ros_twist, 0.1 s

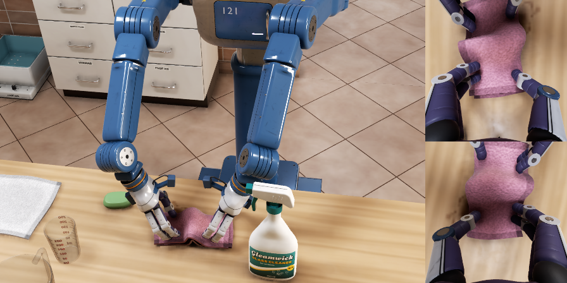R 676 -103 24, -2 45 -89, 97 23 9, 54, tips 0 -36 145, 12 35 147, -12 34 147. L 666 2 24, 6 -44 -90, -99 5 -9, 54, tips 0 36 145, 12 -35 147, -12 -35 147. Camera 1586 227 1113, -73 -17 -66, -19 98 -5

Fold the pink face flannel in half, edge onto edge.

right_twist: {linear: {x: -0.001, y: 0.017, z: 0.000}, angular: {x: 0.14, y: 0.00, z: 0.00}}
right_gripper: {position: 0.054}
right_thumb: {thumb_x: 0.000, thumb_y: 0.000, thumb_z: 0.000}
right_index: {index_x: 0.000, index_y: 0.000, index_z: 0.000}
right_middle: {middle_x: 0.000, middle_y: 0.000, middle_z: 0.000}
left_twist: {linear: {x: -0.003, y: -0.019, z: 0.009}, angular: {x: -0.12, y: -0.01, z: -0.01}}
left_gripper: {position: 0.054}
left_thumb: {thumb_x: 0.000, thumb_y: 0.016, thumb_z: -0.001}
left_index: {index_x: 0.000, index_y: 0.000, index_z: 0.000}
left_middle: {middle_x: 0.000, middle_y: 0.000, middle_z: 0.000}
